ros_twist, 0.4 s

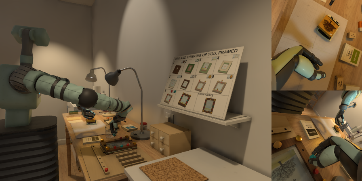R 506 -149 79, -1 0 -100, -33 94 0, 8, tips 13 26 105, 17 48 105, 3 46 105. L 447 242 112, 90 -15 -42, 33 -41 85, 13, tips 10 -16 105, 17 -43 105, 3 -42 105. Base. Camera 198 -1168 445, 41 91 -9, 91 -41 -1

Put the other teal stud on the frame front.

right_twist: {linear: {x: 0.011, y: 0.020, z: -0.023}, angular: {x: 0.01, y: 0.00, z: 0.02}}
right_gripper: {position: 0.000}
right_thumb: {thumb_x: 0.000, thumb_y: -0.002, thumb_z: 0.001}
right_index: {index_x: 0.000, index_y: 0.000, index_z: 0.000}
right_middle: {middle_x: 0.000, middle_y: 0.000, middle_z: 0.000}
left_twist: {linear: {x: -0.001, y: 0.000, z: 0.001}, angular: {x: 0.00, y: 0.00, z: 0.00}}
left_gripper: {position: 0.013}
left_thumb: {thumb_x: 0.000, thumb_y: 0.000, thumb_z: 0.000}
left_index: {index_x: 0.000, index_y: 0.000, index_z: 0.000}
left_middle: {middle_x: 0.000, middle_y: 0.000, middle_z: 0.000}
cmd_vel: {linear: {x: 0.000, y: 0.000}, angular: {z: 0.000}}
